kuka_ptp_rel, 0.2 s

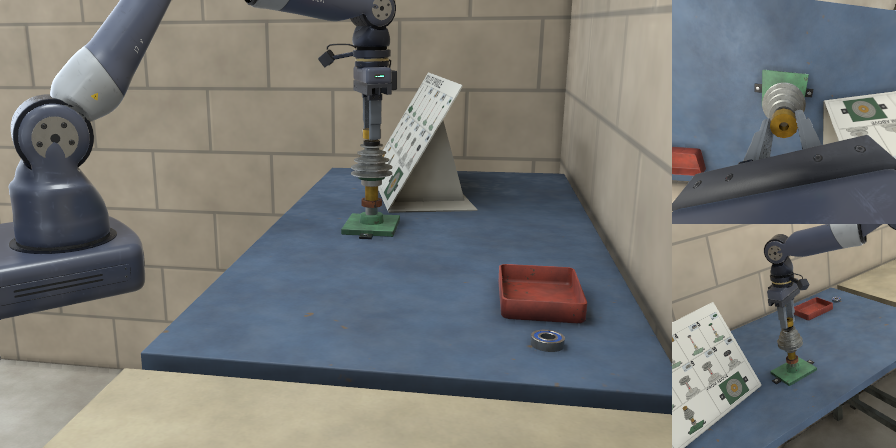R joints 8 46 55 0 79 -166, 622 -76 190, 0 0 -100, 37 93 0, 34. Torso joints 472. Base. Camera -176 -1168 382, 53 81 -27, 84 -55 -1

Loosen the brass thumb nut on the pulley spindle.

PTP_REL {A1 0.00, A2 0.20, A3 -0.33, A4 0.02, A5 0.38, A6 -0.09}
GRIP(49.3)
